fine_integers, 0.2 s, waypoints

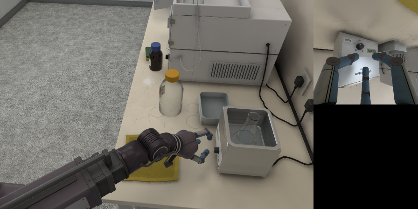R 576 433 102, 65 50 -57, -28 86 43, 38, tips 0 -27 146, 24 13 146, -24 13 147. Camera 466 -85 804, -7 70 -71, 100 10 0
57647,43282,10203,-1162,22602,6659,3788,0,-2692,14626,2353,1315,14650,-2352,1315,14652

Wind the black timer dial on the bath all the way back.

57634,43292,7442,-1162,22595,6663,3830,0,-2663,14597,2390,1325,14660,-2387,1324,14662
